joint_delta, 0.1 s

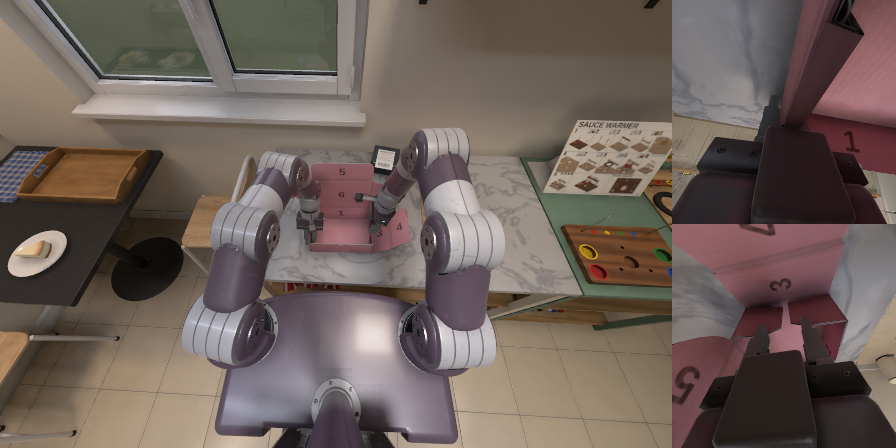R joints -4 46 25 89 31 20 65, 463 -121 88, 3 18 -98, -100 0 -3, 47. L joints -11 64 24 68 3 47 8, 416 110 27, -37 4 -93, -1 -100 -4, 17. Torso joints 781. Base. Camera 6 0 860, 51 2 -86, 3 -100 0

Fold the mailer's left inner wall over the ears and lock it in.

R499511498493495501507501 L498523496484488508509498 T499 B500500500
